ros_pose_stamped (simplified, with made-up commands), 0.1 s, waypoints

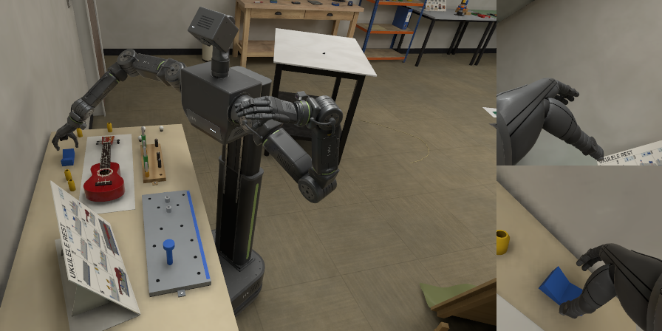R 438 -578 906, 0 1 -100, 90 -43 0, 64, tips 12 1 104, 20 78 105, 5 78 105, -8 33 55, -18 33 50. L 312 381 1432, 56 -63 -53, -66 4 -75, 81, tips 13 10 103, 18 -89 104, 3 -90 105, -11 -90 102, -24 -88 86. Base. Camera 900 891 1844, -62 -52 -58, -69 72 9
right_pose: {position: {x: 0.4379, y: -0.5777, z: 0.9062}, orientation: {x: -0.846, y: -0.532, z: -0.001, w: 0.003}}
right_gripper: {position: 0.0640}
right_thumb: {thumb_x: 0.0121, thumb_y: 0.0010, thumb_z: 0.1042}
right_index: {index_x: 0.0196, index_y: 0.0778, index_z: 0.1052}
right_middle: {middle_x: 0.0053, middle_y: 0.0776, middle_z: 0.1052}
right_ring: {ring_x: -0.0084, ring_y: 0.0332, ring_z: 0.0550}
right_little: {little_x: -0.0177, little_y: 0.0327, little_z: 0.0499}
left_pose: {position: {x: 0.3121, y: 0.3809, z: 1.4325}, orientation: {x: -0.500, y: 0.719, z: -0.480, w: 0.056}}
left_gripper: {position: 0.0806}
left_thumb: {thumb_x: 0.0126, thumb_y: 0.0104, thumb_z: 0.1033}
left_index: {index_x: 0.0177, index_y: -0.0890, index_z: 0.1043}
left_middle: {middle_x: 0.0034, middle_y: -0.0895, middle_z: 0.1052}
left_ring: {ring_x: -0.0105, ring_y: -0.0901, ring_z: 0.1021}
left_little: {little_x: -0.0237, little_y: -0.0879, little_z: 0.0857}
base: {forward: 0.0000, left: 0.0000, turn_left: 0.000}

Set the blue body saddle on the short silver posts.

right_pose: {position: {x: 0.4378, y: -0.6003, z: 0.8829}, orientation: {x: -0.858, y: -0.514, z: 0.000, w: -0.001}}
right_gripper: {position: 0.0643}
right_thumb: {thumb_x: 0.0122, thumb_y: 0.0011, thumb_z: 0.1042}
right_index: {index_x: 0.0201, index_y: 0.0777, index_z: 0.1051}
right_middle: {middle_x: 0.0053, middle_y: 0.0774, middle_z: 0.1052}
right_ring: {ring_x: -0.0085, ring_y: 0.0335, ring_z: 0.0540}
right_little: {little_x: -0.0183, little_y: 0.0336, little_z: 0.0492}
left_pose: {position: {x: 0.3121, y: 0.3812, z: 1.4324}, orientation: {x: -0.500, y: 0.720, z: -0.478, w: 0.053}}
